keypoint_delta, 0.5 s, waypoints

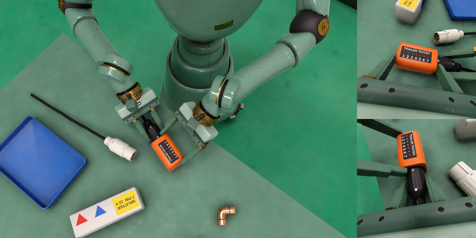R -88 765 242, 42 69 -59, -82 0 -58, 39. L -26 739 196, -60 68 -42, -57 0 82, 89. Camera 792, -2 94 35, 100 2 0

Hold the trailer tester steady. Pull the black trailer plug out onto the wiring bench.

R492498504493502501511502510 L503502495505500494492499509
